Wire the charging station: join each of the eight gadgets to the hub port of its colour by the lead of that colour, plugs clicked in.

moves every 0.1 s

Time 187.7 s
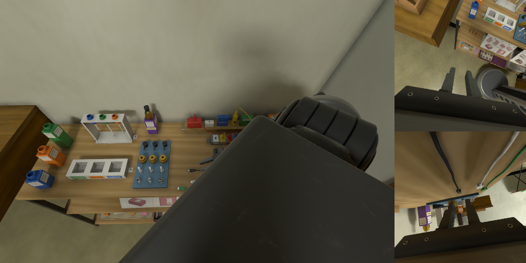C553 R508689344414551495506500400025e598597346 L340613204491587549598500519025e387548125 E452553

R488507499500501501500
R481512499
R479515499
R481515499500501500500
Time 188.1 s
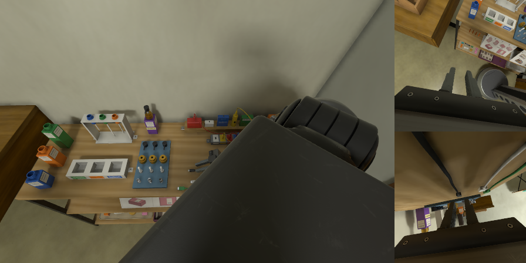C553 R502693344413550495505500400021e594603345 L340613204491587549598500519025e387548125 E452553

R486514499
R491510499
R495506500
R497503500
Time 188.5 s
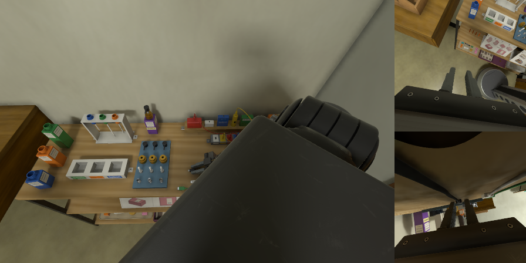C553 R497698344413550496505500400021e590607343 L340613204491587549598500519025e387548125 E452553

hold
hold
R500501500500500500479
hold
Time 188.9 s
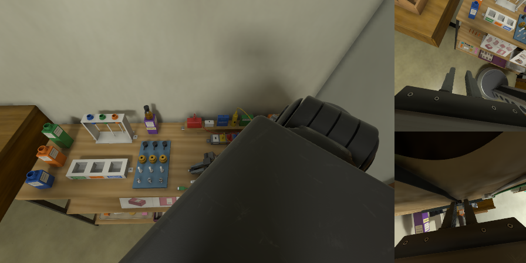C553 R497698344413550496505500400013e590608343 L340613204491587549598500519025e387548125 E452553

hold
hold
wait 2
R501493500
R502484501
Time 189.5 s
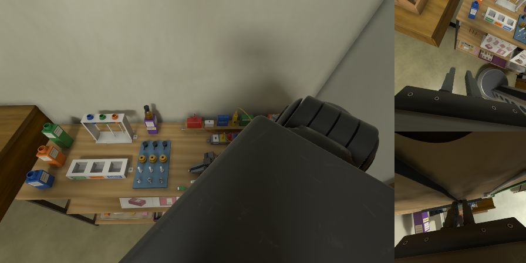C553 R498696344413550496505500400012e590607343 L340613204491587549598500519025e387548125 E452553

R504469501500500499500e512473516
R506457501500500497500e516462521
R512446503500500492500
R519443506500499488500
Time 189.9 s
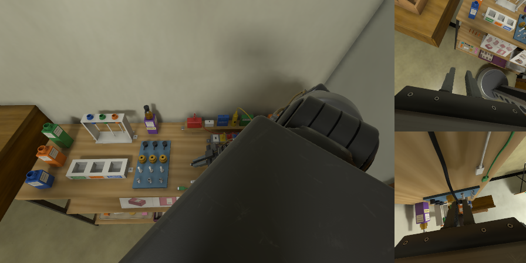C553 R501678345418556497504500400012e596593351 L340613204491587549598500519025e387548125 E452553

R529446513500499484500
R538453518500500481500
R547464524500500479500
R554475529500500478500
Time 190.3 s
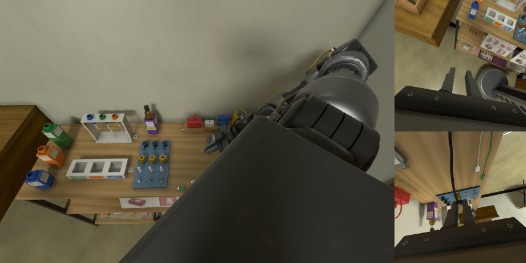C553 R514662351432574497504499400012e603564358 L340613204491587549598500519025e387548125 E452553

R559487533500500478500
R561496534500500478500
R562500535501500479500
R562501535501500479500
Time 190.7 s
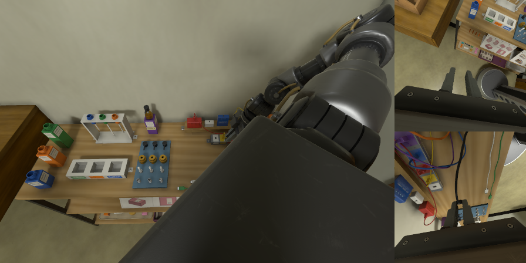C553 R541659366460592498504499400012e605546358 L340613204491587549598500519025e387548125 E452553

R562502535501500478500
R562501535500500478500
R563500536501500478500
R563500535501501478500
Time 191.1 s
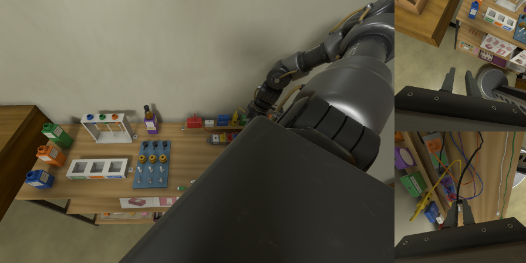C553 R566659380488599499504499400012e606541358 L340613204491587549598500519025e387548125 E452553

R563500535501501477500
R562500534501500478500
R562500535501500478500
R563500535501500478500
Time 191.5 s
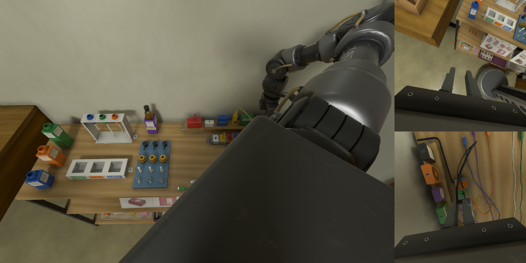C553 R591658394518598500503499400012e604545359 L340613204491587549598500519025e387548125 E452553

R562500535501500478500
R562501535501500478500
R559506533501500481500
R554512530501500485500
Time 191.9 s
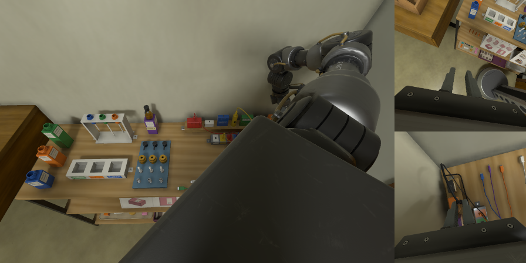C553 R615659407543590501502500400012e601558361 L340613204491587549598500519025e387548124 E452553

R545521525500500490500
R533527519500500494500
R519530511
R509529506
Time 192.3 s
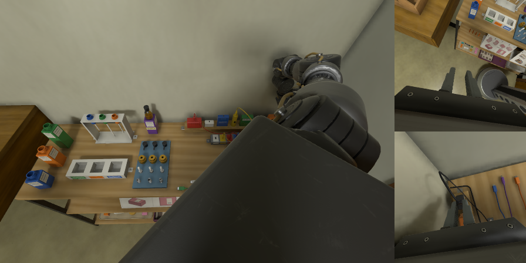C553 R627669414549587500501499400012e593574362 L340613204491587549598500519025e387548124 E452553

R502524502
R500516501
R500508500
R500503500
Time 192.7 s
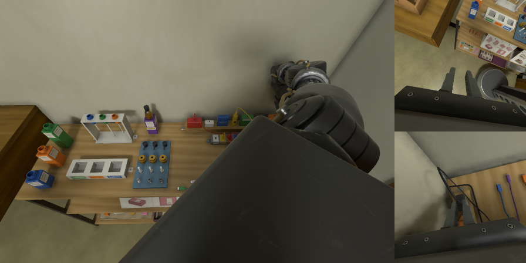C553 R628674414550587501502500400012e588580363 L340613204491587549598500519025e387548124 E452553

hold
hold
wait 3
R500501500
R500503500
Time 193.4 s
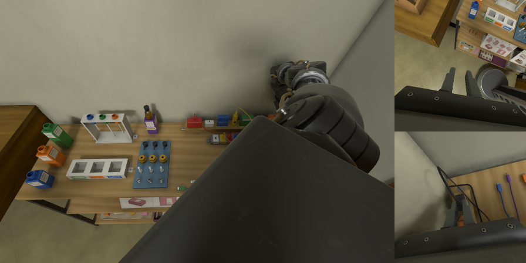C553 R627674414550587501502500400012e587580363 L340613204491587549598500519025e387548125 E452553

R500505500
R500506500
R500506501
R500506501
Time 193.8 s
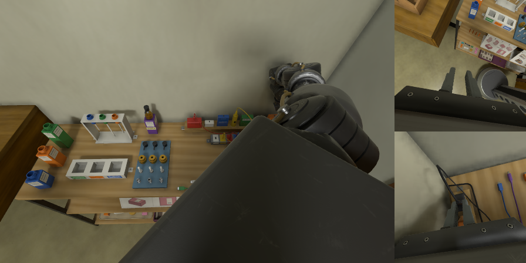C553 R627677414550587501502500400012e585582364 L340613204491587549598500519025e387548125 E452553

R500506500
R500507500
R501509500500499500500
R501510500
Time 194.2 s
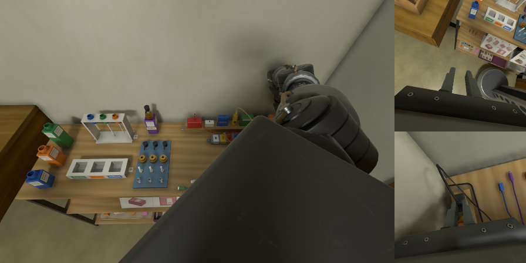C553 R628678415550586501502500400012e582584365 L340613204491587549598500519025e388548125 E452553

R501512500
R501512500
R501514500
R500516500500500501500
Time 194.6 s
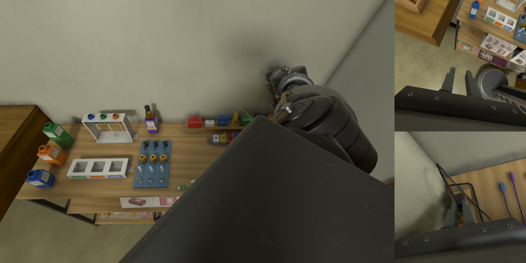C553 R628679416551586501502500400012e579587366 L340614205491587549598499519025e389548126 E452553

R502504502
R501504501
R502504501
hold
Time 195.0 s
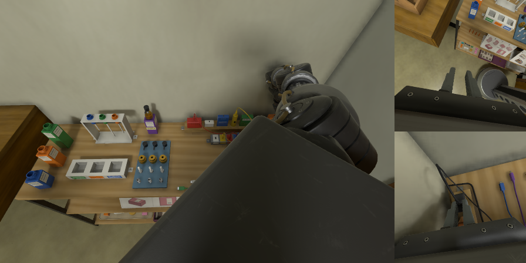C553 R627679415550586501502500400012e581584365 L340613204491587549598500519025e387548125 E452553

hold
hold
R501502499
R501501499
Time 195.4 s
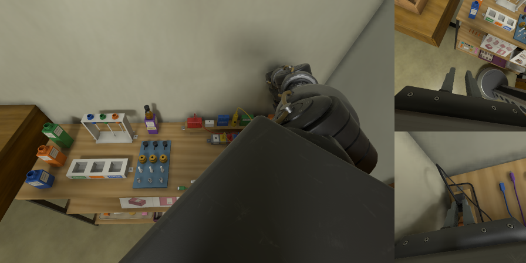C553 R628679415551586501502500400012e582584365 L340613204491587549598500519025e388548125 E452553

R501500499
hold
hold
R500501499500500500513
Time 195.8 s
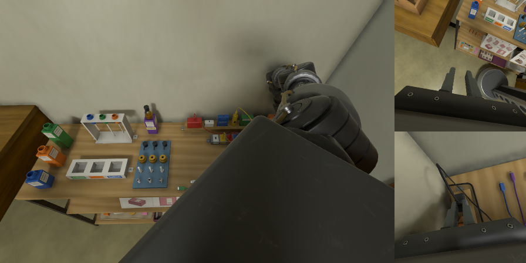C553 R628679414550587502502500400012e583583365 L340613204491587549598500519025e387548125 E452553

hold
hold
hold
R500498500
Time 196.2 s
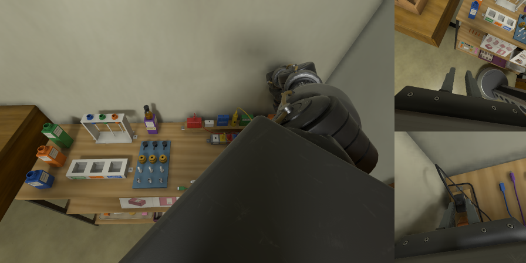C553 R627679414550587502502500400025e583583364 L340613204491587549598500519025e387548125 E452553

R498492500
R495483500
R488469497
R480459492500500502500
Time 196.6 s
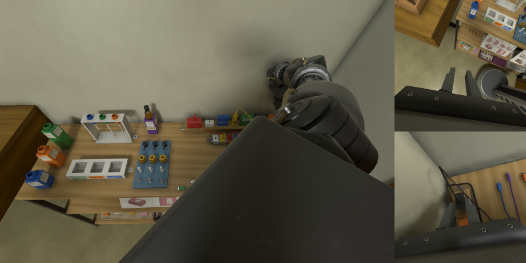C553 R625673414550587502502500400025e589575364 L340613204491587549598500519025e387548124 E452553

R467459481499500507500
R455467470499500512500
R446481461499500518500
R442494456499500523500
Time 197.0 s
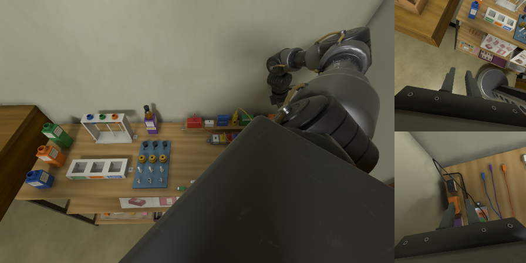C553 R609659404537593502503501400025e602555361 L340613204491587549598500519025e387548125 E452553

R441504453498501526500
R441509452498501528500
R441511452498500528500
R442510452498500527500
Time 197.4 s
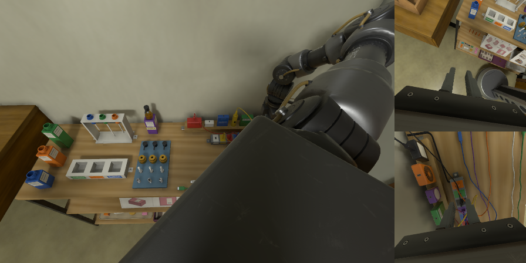C553 R586662386503600500503500400025e607542356 L340613204491587549598500519025e387548125 E452553

R441509452498500527500
R441509453499500528500
R441509453499500528500
R442508453499500527500
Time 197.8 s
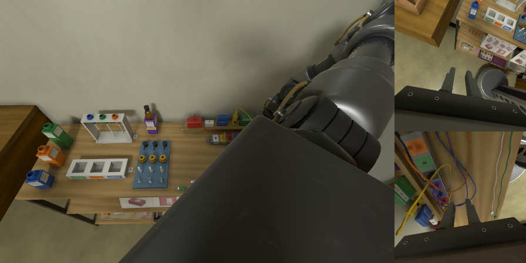C553 R563665367468595499503500400025e608542355 L340613204491587549598500519025e387548125 E452553

R442507453499500527500
R442507453499500527500
R442508453499500528500
R443510454500500527500
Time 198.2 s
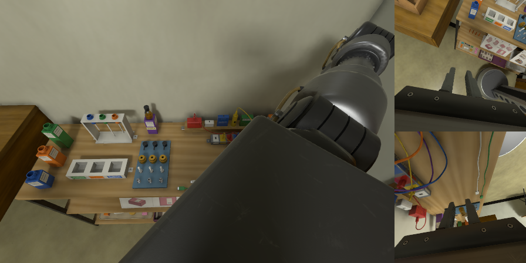C553 R540668348436577497503499400025e606556357 L340613204491587549598500519025e387548125 E452553

R446515457500500525500e484567498
R449520461500500523500
R456526471500500518500
R466530478500500511500
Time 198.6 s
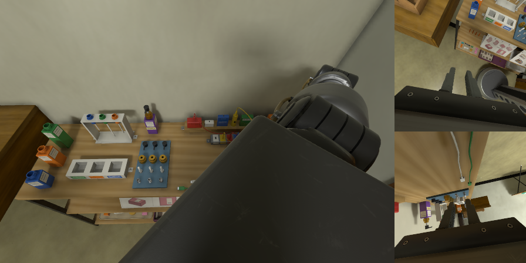C553 R520675333416554497503500400025e599582354 L340613204491587549598500519025e387548125 E452553

R476530487500500505500
R484528494500500502500
R491522498
R495515499
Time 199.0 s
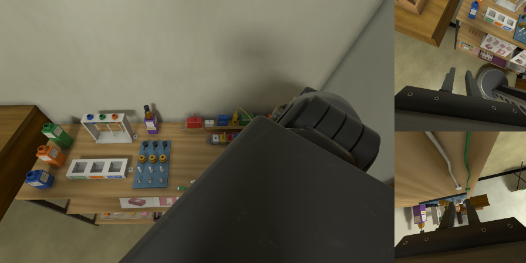C553 R512686330413550497503500400025e594596350 L340613204491587549598500519025e387548125 E452553

R498508500
hold
hold
hold
hold
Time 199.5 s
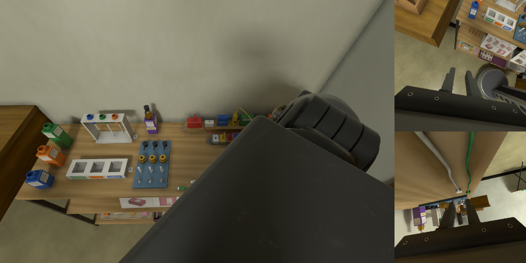C553 R512688329413550497503500400025e593597350 L340613204491587549598500519025e387548125 E452553

R495503500
R488508500
R481513500500501500500
R479516499
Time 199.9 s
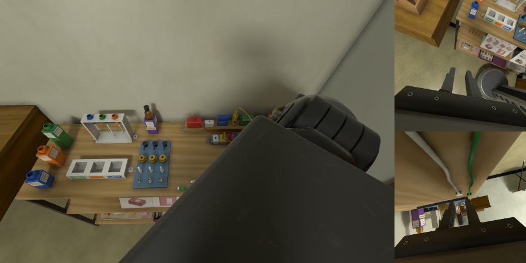C553 R507692329413550498503500400025e590601349 L340613204491587549598500519025e387548125 E452553

R481516499
R486514500
R491510500
R495507500
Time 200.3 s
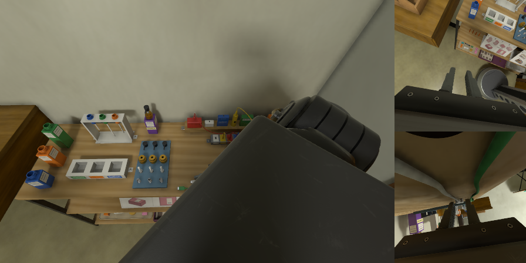C553 R501697329413550498503500400025e586606347 L340613204491587549598500519025e387548125 E452553

hold
R499501500
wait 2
R499501500500500500475
hold
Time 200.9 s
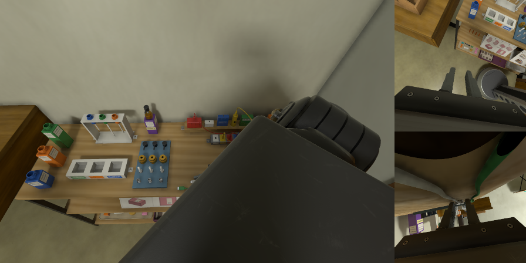C553 R501698329413550498502500400018e585607347 L340613204491587549598500519025e387548125 E452553

hold
hold
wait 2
R501493500
R502482500
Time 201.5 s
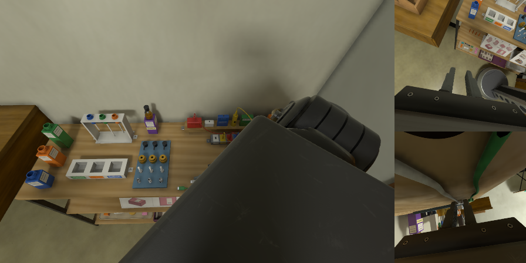C553 R501696329413550498502500400016e586607347 L340613204491587549598500519025e387548125 E452553

R504466501498501498500
R506454501494504496500
R508448503482511494500
R508449505470520493500e517453518
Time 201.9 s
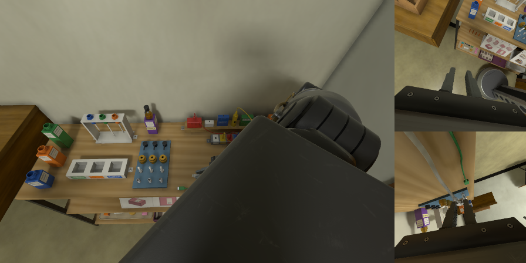C553 R504678330417555498491484402016e592593353 L340613204491587549598500519025e387548125 E452553

R509456510463525492500
R511461515461528492500
R512468521462529492500
R514473525462531492500
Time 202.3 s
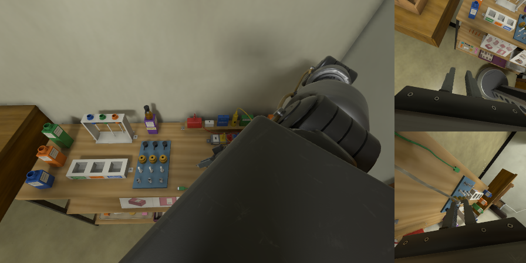C553 R508663336423564498454442433016e599575358 L340613204491587549598500519025e387548125 E452553

R515479530463532492500
R516485534464533492500
R516491537465534492500
R517496539465535492500
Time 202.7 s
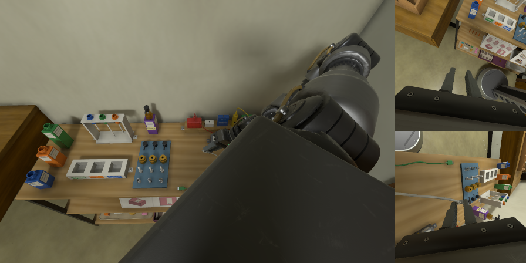C553 R515658350430571499429430493016e603561359 L340613204491587549598500519025e387548125 E452553

R517501539466535492500
R516503539467536492500
R516505539468538491500
R516507539469539491500
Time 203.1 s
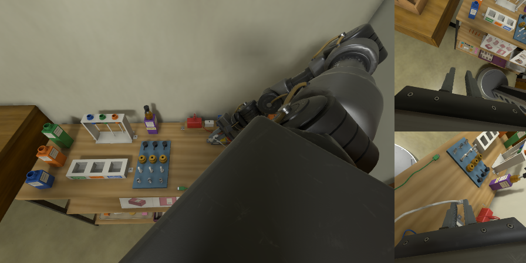C553 R521659366438578498435449557016e603556359 L340613204491587549598500519025e387548125 E452553

R515510538471539492500
R515513538472539492500
R515518536473539492500
R514524535475538492500
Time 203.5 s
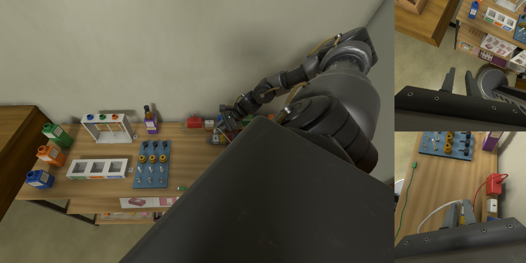C553 R527665380446584498474485595016e601558361 L340613204491587549598500519025e387548125 E452553

R512533529482530493500
R510539523489520495500
R506539513495510497500
R503533506
